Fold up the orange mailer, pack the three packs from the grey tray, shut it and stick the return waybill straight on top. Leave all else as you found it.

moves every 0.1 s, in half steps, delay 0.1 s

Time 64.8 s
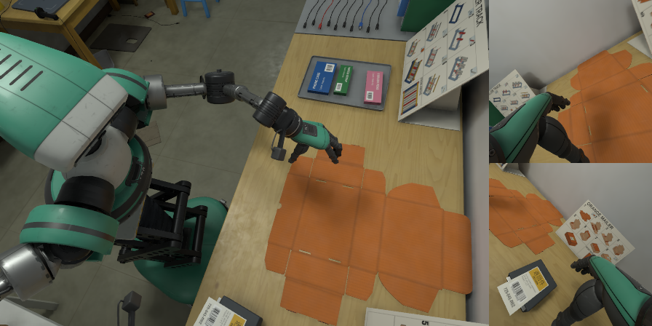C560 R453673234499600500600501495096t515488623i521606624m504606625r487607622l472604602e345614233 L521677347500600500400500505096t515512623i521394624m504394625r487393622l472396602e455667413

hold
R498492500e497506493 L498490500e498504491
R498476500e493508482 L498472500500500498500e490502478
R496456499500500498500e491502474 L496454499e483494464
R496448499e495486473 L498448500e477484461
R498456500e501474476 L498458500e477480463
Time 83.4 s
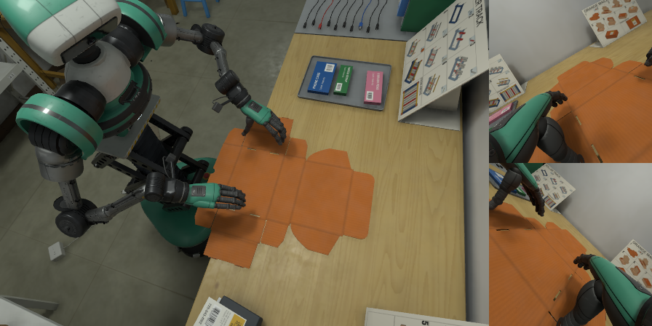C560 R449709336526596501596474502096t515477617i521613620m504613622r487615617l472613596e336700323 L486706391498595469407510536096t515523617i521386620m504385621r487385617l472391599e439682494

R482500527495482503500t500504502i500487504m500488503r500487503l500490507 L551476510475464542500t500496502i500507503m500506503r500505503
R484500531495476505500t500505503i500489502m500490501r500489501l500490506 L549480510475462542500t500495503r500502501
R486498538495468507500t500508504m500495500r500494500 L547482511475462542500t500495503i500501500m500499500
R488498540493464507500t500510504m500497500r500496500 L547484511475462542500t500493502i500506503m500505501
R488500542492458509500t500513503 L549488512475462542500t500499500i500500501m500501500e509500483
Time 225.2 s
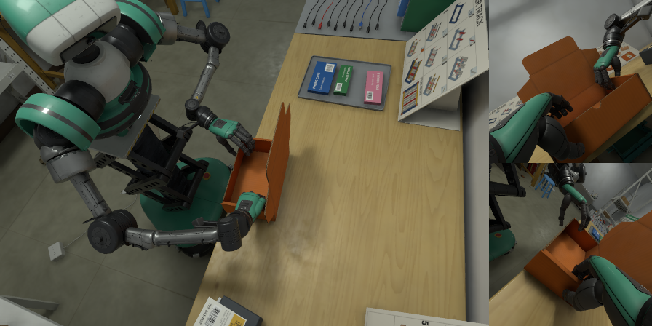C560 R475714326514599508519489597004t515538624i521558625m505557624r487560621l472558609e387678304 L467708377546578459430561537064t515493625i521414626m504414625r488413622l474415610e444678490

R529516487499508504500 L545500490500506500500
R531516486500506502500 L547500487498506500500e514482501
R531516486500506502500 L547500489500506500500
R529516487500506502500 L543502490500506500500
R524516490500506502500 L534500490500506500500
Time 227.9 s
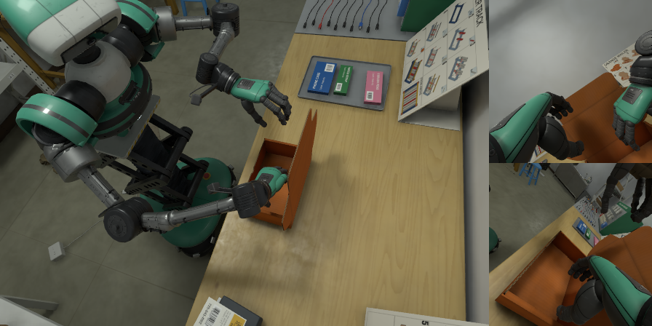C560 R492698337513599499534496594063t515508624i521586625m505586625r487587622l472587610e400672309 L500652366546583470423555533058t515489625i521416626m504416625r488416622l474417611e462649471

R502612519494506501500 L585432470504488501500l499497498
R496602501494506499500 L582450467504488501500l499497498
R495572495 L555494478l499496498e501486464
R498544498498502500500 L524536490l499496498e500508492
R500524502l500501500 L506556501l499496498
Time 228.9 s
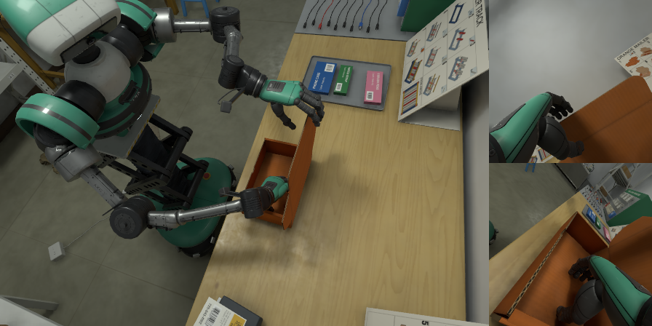C560 R492721339514599496537499593064t515507624i520586625m504586625r487587622l472589609e397679313 L515653360548584476420553528058t515489625i521416626m504416625r488416622l474418611e462647462

Ll499496498
hold
Ri501502501 Ll499497498
Ll499497498
R498524498 Ll499497498
R498524498 Ll499496498
Rt501501501 Ll499496498
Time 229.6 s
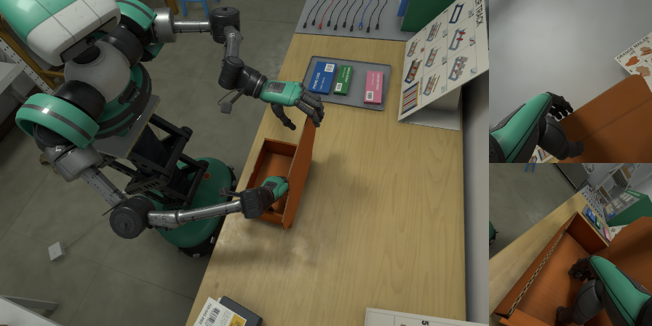C560 R492721339514599496537499593064t515507624i521585625m504586625r487587622l472589609e397680313 L515653360548584476420553528058t515489625i521416626m504416625r488416622l474418611e462647462

hold
Ri501503500 L506502499
hold
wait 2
Lt500495500i500505500m500505500r500505500l499497498
Rt501500500i502503500 Ll499497498
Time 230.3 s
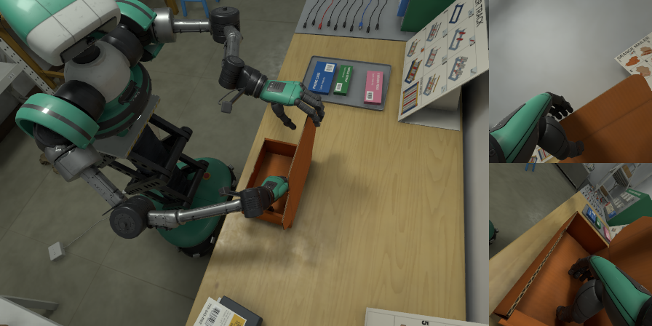C560 R492721339514599495538499593063t515507625i521586625m504586625r487587622l472589609e397679313 L516653360548584476420553528058t515489625i521417626m504416625r488417622l474417611e462647462

L504502499498500498500i500505500m500505500r500505500l499497498
R498524498 Lt500496500i500505500m500505500r500505500l499496498
Ri501503501 L504502499500500500500t500496500i500505500m500505500r500505500l499496498
Lt500496500i500506500m500505500r500506500
Ri501504501 L502502498500500500500t500496500i500506500m500505500r500506500l499492498
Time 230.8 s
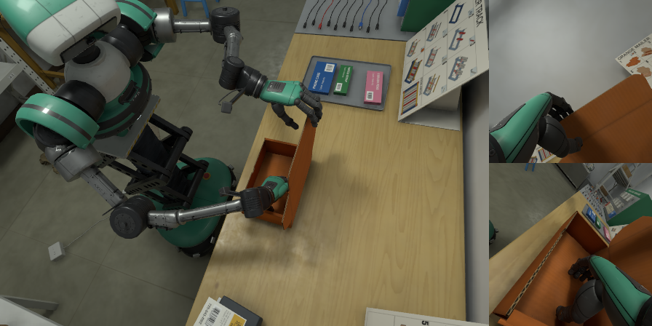C560 R492721339514599496538499593063t515507625i521586626m504586625r487587622l472589609e397679313 L516653361549584475421554528040t515481625i521426626m504426625r488426622l474418611e462648462

Ri501504500 L500502498498500498500t500495500i500506500m500505500r500506500
L500504500499500496500t500495500i500506500m500505500r500506500l499494498
L500504500499500496500t500495500i500506500m500505500r500506500
Ri501504500 L498504502497500493500t500495500i500506500m500505500r500506500
L498504502496500491500t500495500i500506500m500505500r500506500
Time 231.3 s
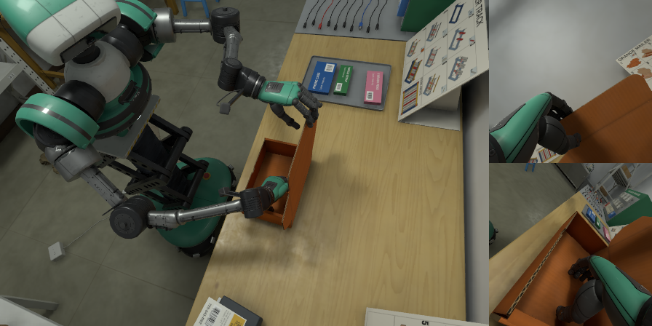C560 R492721339514599496538499593063t515508625i521586626m504586625r487587622l472589609e397679313 L515653361552582474423558527024t515474625i521436626m504434625r488436622l473413610e462649463

L495506503496500487500t500495500i500506500m500505500r500506500
L494508501495500483500t500495500i500507500m500505500r500506499
Ri501505500 L498512500492500476500t500495500i500507500m500505500r500506499
L509516498489500471500t500495500i500507500m500505500r500505500e494522511
Rt500499499 L517524495488500469500t500499500i500502499m500505500r499504500e492526509
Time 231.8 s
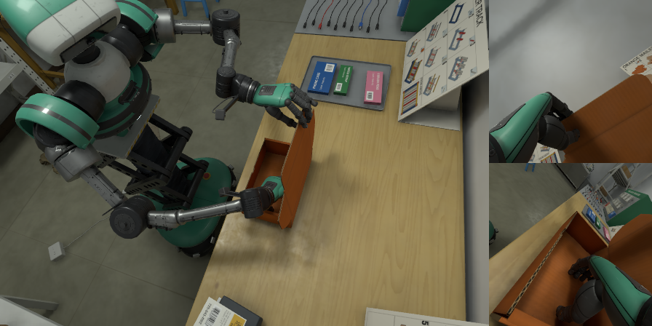C560 R492721339514599496538499593063t515508625i521586626m504586625r487587622l472589609e397679313 L514654361565570470434572523011t516468625i521442627m504442626r488445622l473413610e461653466

L520534494488500467500i500503498m500506500r499504500e491532502
L522544494488498467500m500506500r500503500e492540500
Rt501499500 L522550492488500467500t500492498i499516496m500501499r500506500e491540496
L522548492488500467500t501482494i498522494m500501498r501504498
L522550492490500467500t502474490i497528491m501503497r501506497l500497499
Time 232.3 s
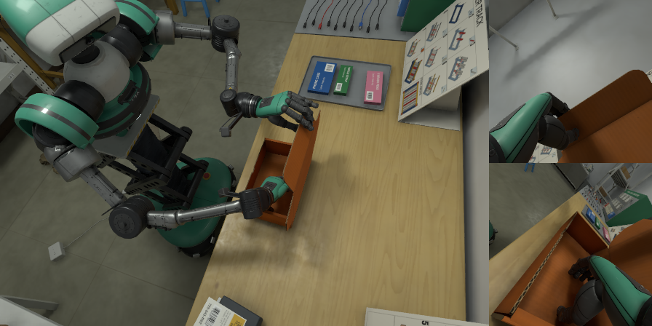C560 R492721339514599496538498593063t514508624i520586625m504586625r487587622l472589609e397680313 L517658360580547464455588515006t515466624i522442628m504448625r487449623l472414610e460659466

Rt501499501 L522544494488498467500t503474488i498519492m501505497r501507497
L522544494488500467500t503475489i498513494r501506497
L522546492488500467500
L526550493489500471500r501507497
Ri502505499 L528552491490500476500t503478490i501516493r501508496
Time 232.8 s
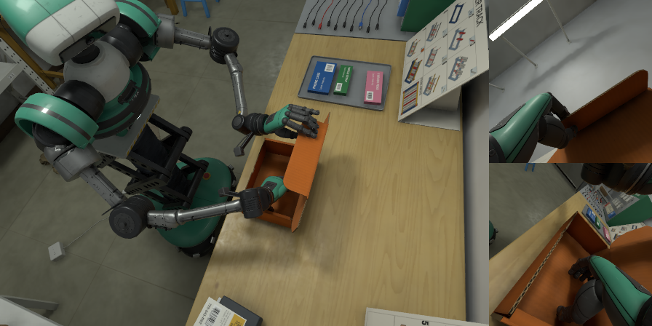C560 R492721339514599496538499593063t515508624i521586625m504586625r487587622l472589609e397679313 L521665358590518461483598506000t515461623i518448626m505448624r487448622l472413610e457667462

Rt502498500 L530552492492500480500
L522540494494500489500
Ri502503500 L515526499498500498500
Rt502498501
Ri501503501
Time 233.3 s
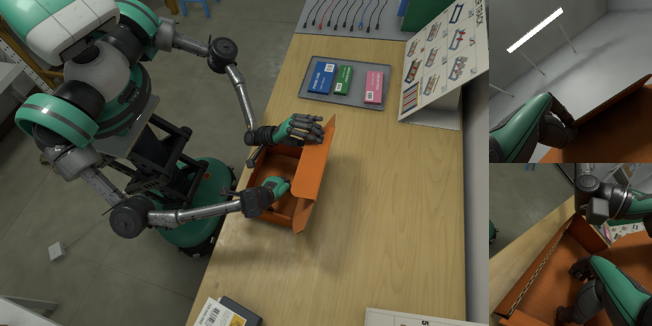C560 R492721339514599495538500593064t515508624i521587624m504586625r487587622l472589609e397679313 L525670357592504460497600502000t515461623i517448626m505448624r487449622l471413610e455671454

hold
L499512504t502488496i502510497m500503499r501504498l501499500
Rt501498500i500501501 L484498509500500508500t500501500i500501500m500501500r500501500l500500501e505494525
Rt501504500i500496500m500499500 L469486514502500511500i499499500m500499500r500499500l500499500e508490540
Rt501510500i500494500m500497500 L460476519504500513500t500501500i499497501m500498500r500498500l500498499
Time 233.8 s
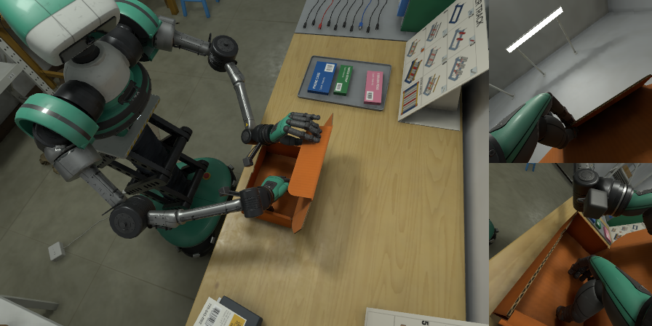C560 R492721339514599495537499593064t515507625i521586626m504586625r487587622l472589609e397679313 L522669358591506460495600502001t515463624i517448626m504447624r487448622l471413610e455670456

Rt501514499i500492500m500496500 L458472518507498518500t500501500i499495501m500497500r500498500l501497499
Rt501513499 L458470518508498522500t500502500i499496500m500497500r500497500l501496499
Rt501510499i500494500m500500499 L460472517508500524500t500509500i500488499m500491500r500489499l500490496
Rt501505500i500496500m500502500 L462474515508500524500t500514500i500483499m500490500r499480500l499487494
Rt501501500i500497500 L467474512510500524500t500518501i502481499m500486501r500484500l501488494e506482524
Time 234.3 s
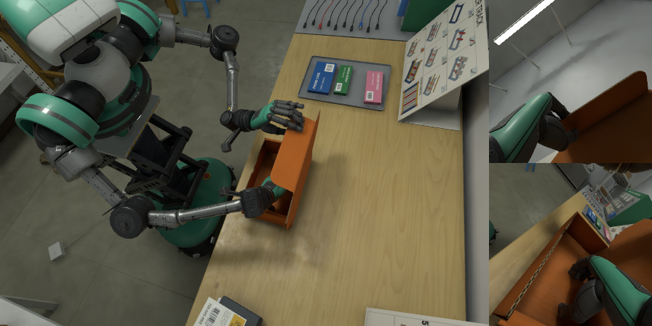C560 R492721340514599496537499593056t514514624i521586625m504583625r487587622l472589609e397680313 L509661363589525461477597508020t515472624i517437626m504437624r486435622l470404606e456668469

Rt501499500i500498500 L476470508509500526500t500512500i502487499m500488501r501488500l502490495e507476516
Rt501498500m500501500 L474464507508500522500t500505500m500491500l502496498e508476514
Rt501497501i500499501 L465458512507500516500i503498500m500495500l501500500e506480513
Rt501496501m500501500 L465466512504500509500l500502501e504486511
L480482506l500503502
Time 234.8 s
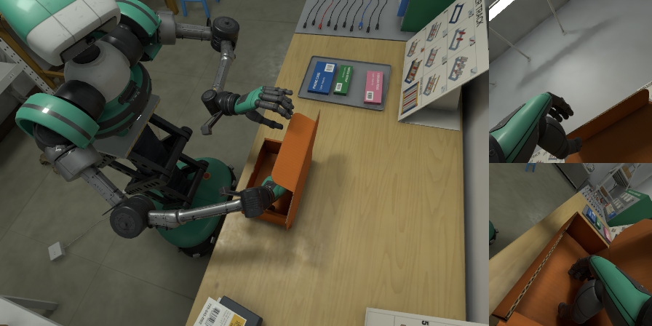C560 R492721340514599496537499593056t514513624i521585625m504585625r487587622l472589609e397679313 L500653366583541463462591514044t514483624i520424625m504424625r487423622l472396603e458663473

Ll500503502
Ri500501500 Ll500503502
Rt501496500 Ll500503502
L505502497l501503502
Rt501495500m500501500 Ll501503502
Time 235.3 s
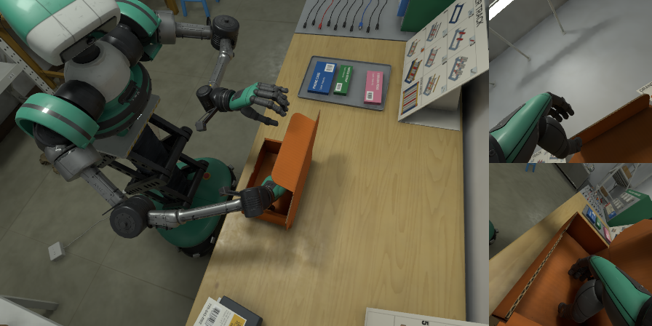C560 R492721340514599496537499593057t514513624i521585625m504585625r487587622l472589609e397679313 L499652367583541463461591514044t514483624i521424626m504424625r487423622l472401605e458663473

L505502497l500503502
L505502495l500503501
Ll500504501
Ll500503501
Ll500501500
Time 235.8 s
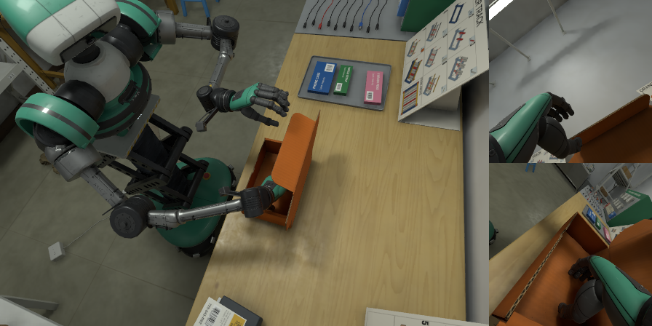C560 R492721340514599496537499593057t514513624i521585625m504586625r487587622l472589609e397679313 L500652366583541463461591514044t514483624i521424626m504424625r487423622l473410609e458663472

hold
Ll499498499
Ll499501500e488530498
Ll500505500e476558495
Ll499501499e465576491
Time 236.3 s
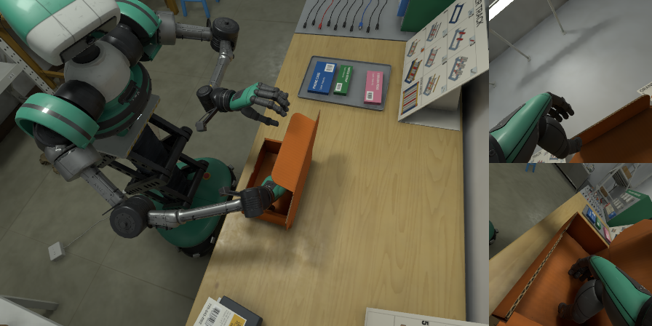C560 R492721340514599496537499593057t514513624i521585625m504586625r487587622l472589609e397679313 L500652366583541463461591514044t514483624i521424626m504424625r487423622l473416610e457664472

L503502496l499500499e462574486
Ll500503499e456574483
Ll499501498e453572479
Ll500505498e448570476
Ll499497499e443566470
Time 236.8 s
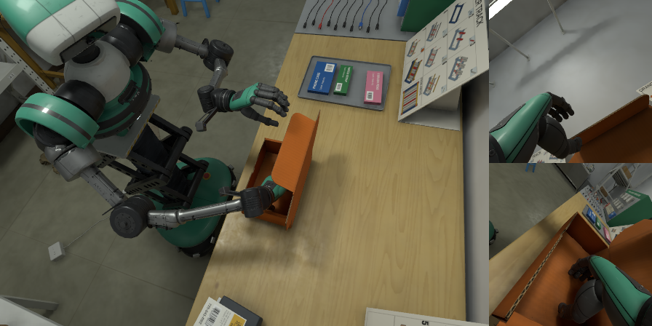C560 R492721340514599496537499593057t514513624i521585625m504586625r487587622l472589609e397679313 L499652366583541463461591514044t514482624i521424626m504424625r487423622l473423610e445686467

Ll500498499e447556471
hold
hold
hold
hold
R497510493t501499500i500495500m500494500r500489500l500488500 L508518530502498511500t501505500i500495500m500495500r500495500l500496500
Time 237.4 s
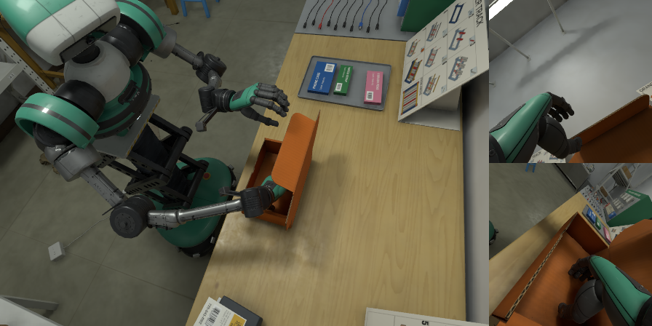C560 R492721340514599496537499593057t514513624i521585625m504586625r487587622l472589609e397679313 L499652366583541463461591514044t514482624i521424626m504424625r487423622l473421609e438693463

R497494493t501504500i500492500m500493500 L512534563506496522500t501511500i500489500m500489500r500490500l500490500
R499466496t502509500i500489500m500493500 L515546589509494528500t500516500i500485500m500485500r500485500l500487499
R496436497498502500500t501513499i500489499m500495499r500496500 L512546594510494531500t500517500i500483500m500483500r500484500l500487497
R480418496502516498500t501512498i500492499m500494499r500496500l500497500 L511548598510494533500t500517499i500485499m500483500r500486500l499487495
R471430494504524501500t500498500i500498500m500497500e466490465 L509540581509494526500i500492500r500490500
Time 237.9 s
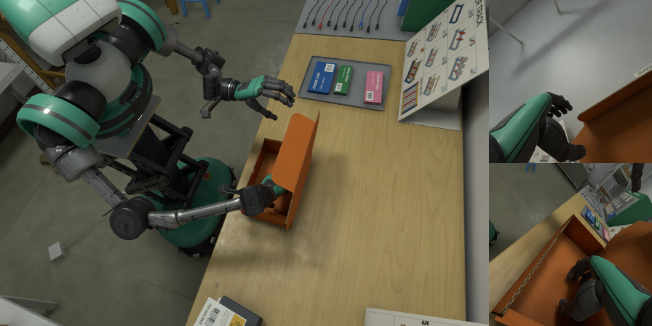C560 R491713339513599495538500592037t515523624i521573625m504577625r487575622l472577609e396677310 L502662384575559469444581517082t515501624i521404626m504404625r487404622l473404607e435693479

R478462496t500496501m500496501l500498500 L506524544505496515500i500495500r500493500
Rt500500501i500500501m500501501 Lt500502500i500498500
R500504500500500500500t500498500i500501500m501500500 Ll500498499
Rt500499500i501500500m500499500 Ll500498499
Rm500498500
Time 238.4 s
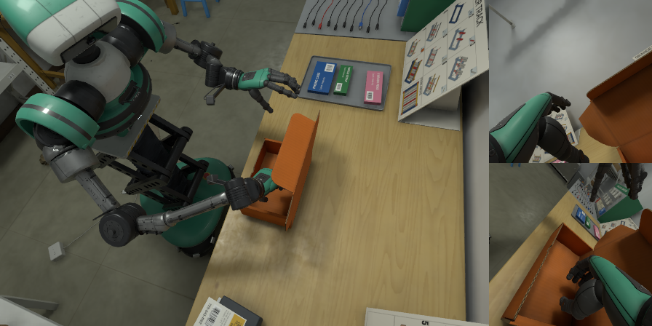C560 R488706338512599495547499588035t515523624i521572625m504574625r487573622l472575609e393676307 L503667392569567472436574518096t515510623i521397625m504396625r487396622l472399604e433692484

hold
R496494499500502500500 L498502508
R490486498502506500500 L497504516501500504500
R470466488504520501500 L502518543504498513500
R444442475506538501500 L509536571508496522500
